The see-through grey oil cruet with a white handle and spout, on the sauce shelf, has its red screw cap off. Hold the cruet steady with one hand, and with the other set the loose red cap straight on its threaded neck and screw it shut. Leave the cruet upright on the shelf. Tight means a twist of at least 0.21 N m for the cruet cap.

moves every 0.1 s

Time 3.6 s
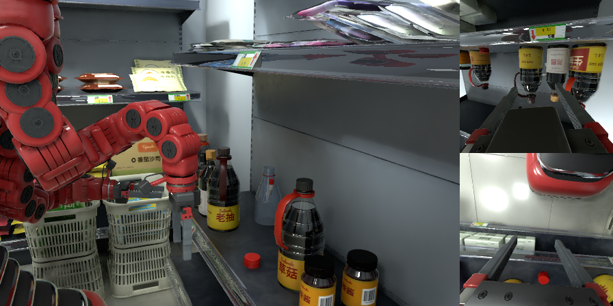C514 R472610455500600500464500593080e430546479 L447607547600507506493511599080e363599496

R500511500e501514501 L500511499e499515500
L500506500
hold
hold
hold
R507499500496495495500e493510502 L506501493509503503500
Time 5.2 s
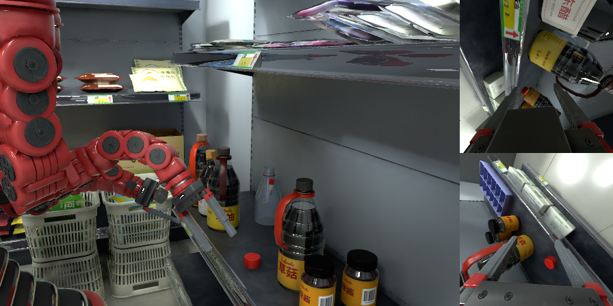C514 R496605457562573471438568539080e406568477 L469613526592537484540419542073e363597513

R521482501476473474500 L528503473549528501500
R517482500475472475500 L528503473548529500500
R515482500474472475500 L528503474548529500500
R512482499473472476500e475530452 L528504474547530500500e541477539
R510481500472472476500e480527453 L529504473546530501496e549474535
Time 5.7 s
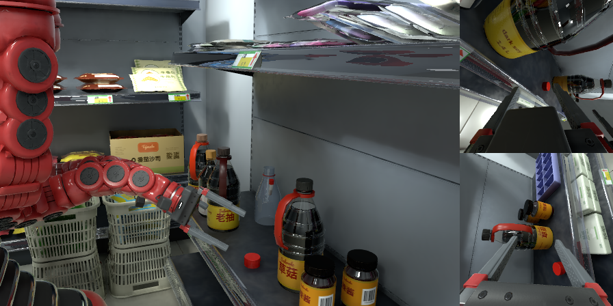C514 R504597457591538481460591489080e394582461 L480615515583551478541417463073e375591531

R508480500470472477500 L534506469544531503500
R506481498469473477500e492533447 L538508465542530505495
R504482497470476478500e499536443 L539508464538528506500
R501484497472479479500e504535439 L536509466535525507500
R500485498472481479500e509530439 L535509466532523508500
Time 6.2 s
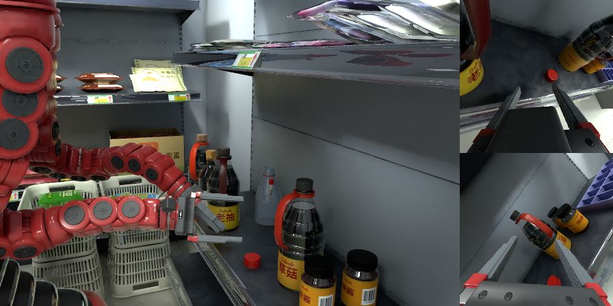C514 R507590457600505508500582443080e391594440 L496619501571568479516457411068e404580537

R498487497470482478500e511524438 L537510466531522510500
R498488498469482478500 L538510463529521511500
R497492497470484480500 L534510466526518512497
R497496497474488484500 L526508471520514510497
R498498497483493490500 L515504482512508507497
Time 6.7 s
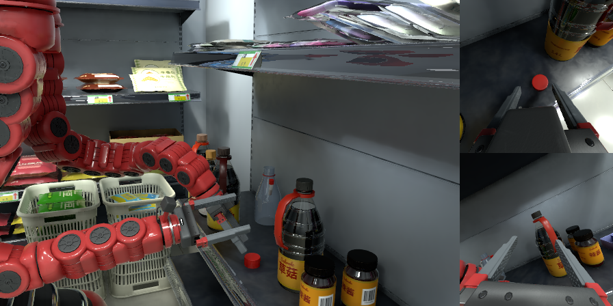C514 R506585456593486533535547419080e395601419 L511623487556583491490495401065e432572521

hold
R499499500
L499500500
hold
hold
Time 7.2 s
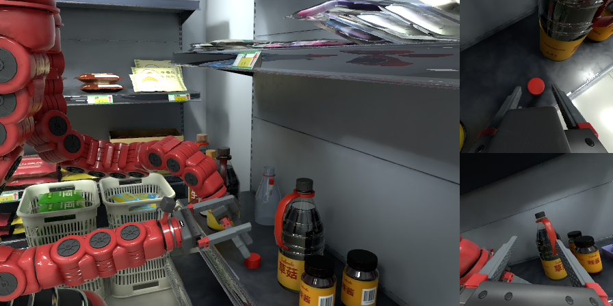C514 R506585456592485537540539417080e396601417 L513624485553585493487500401065e435571516

hold
hold
hold
R499498500
L499498501
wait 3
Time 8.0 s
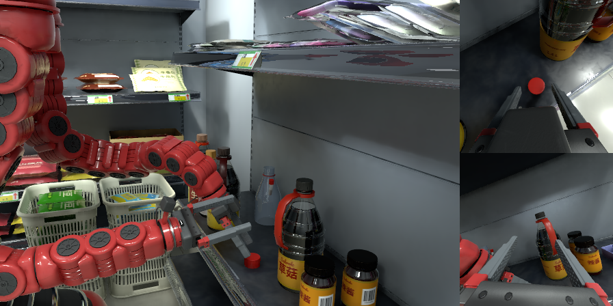C514 R506585456592485537540539417080e396601416 L512624485553585493487500401065e435571517

L501504500
L503509500500500500494
L505515499
L506518499500500500491
L506518499
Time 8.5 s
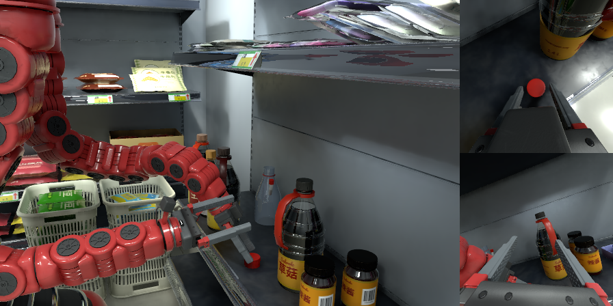C514 R506585456592485537540539417080e396601416 L514629485552585493487500401056e436573515

L505516501
L503509499
L501504500
hold
hold
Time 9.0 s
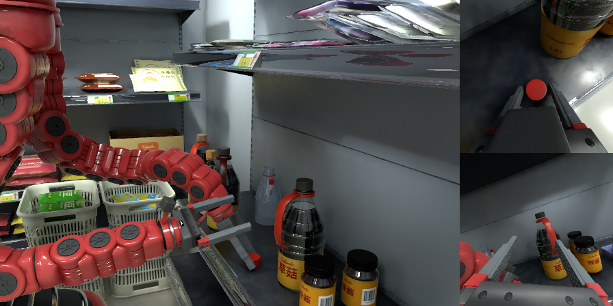C514 R506585456592485537540539417080e396601416 L516633485553585493487500401056e436576513

L499499500501500500460
L499499500501500500460
L499499500500500500460
L499499500500500500460
L500499500500500500460
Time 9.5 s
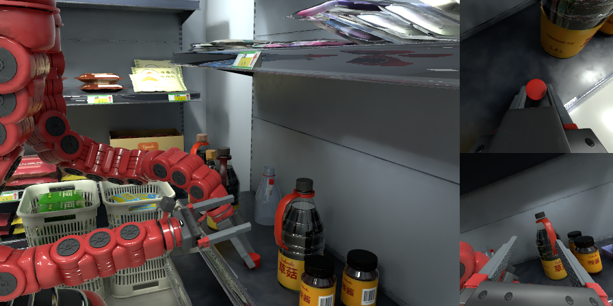C514 R506585456592485537540539417080e396601416 L515633485552585493487500401041e436576513

L500499500
hold
hold
L498490501
L497481501500500499500
L493467503499503498500
